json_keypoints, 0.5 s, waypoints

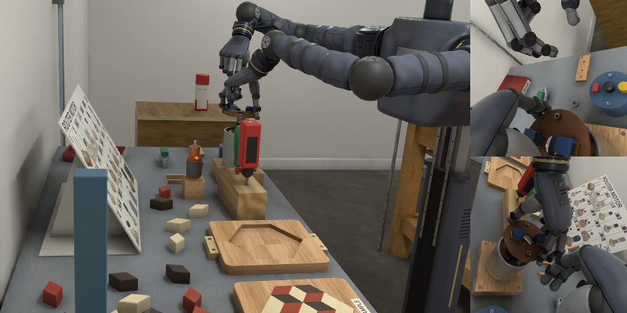R 481 -306 257, 0 0 -100, 66 75 0, 38, tips 15 21 124, 23 73 125, 6 73 125, -10 40 66, -22 39 60. L 518 -182 196, 0 0 -100, -48 88 0, 91, tips 15 6 124, 24 -101 126, 6 -99 125, -10 -43 56, -22 -42 51. Base. Camera 1145 1195 509, -39 -88 -28, -92 39 7
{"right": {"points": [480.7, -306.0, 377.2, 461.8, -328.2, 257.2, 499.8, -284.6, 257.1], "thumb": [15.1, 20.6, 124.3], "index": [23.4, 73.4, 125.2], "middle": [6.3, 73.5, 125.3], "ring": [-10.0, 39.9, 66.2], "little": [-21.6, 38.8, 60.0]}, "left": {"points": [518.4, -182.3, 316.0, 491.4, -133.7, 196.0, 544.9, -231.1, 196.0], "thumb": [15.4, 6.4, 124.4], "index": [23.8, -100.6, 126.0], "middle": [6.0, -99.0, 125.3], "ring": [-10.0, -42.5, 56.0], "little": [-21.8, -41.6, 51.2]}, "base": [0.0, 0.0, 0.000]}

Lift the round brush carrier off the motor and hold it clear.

{"right": {"points": [481.1, -306.3, 376.9, 462.3, -328.4, 257.0, 500.0, -285.1, 256.9], "thumb": [15.0, 21.4, 123.8], "index": [23.9, 73.3, 125.4], "middle": [6.2, 73.4, 124.9], "ring": [-10.0, 40.0, 65.5], "little": [-21.3, 38.9, 59.7]}, "left": {"points": [518.4, -182.5, 336.2, 495.1, -140.6, 216.2, 541.5, -224.9, 216.3], "thumb": [15.0, -8.3, 127.2], "index": [23.6, -96.3, 126.8], "middle": [6.0, -91.7, 125.4], "ring": [-10.5, -42.1, 56.4], "little": [-21.2, -40.8, 52.0]}}
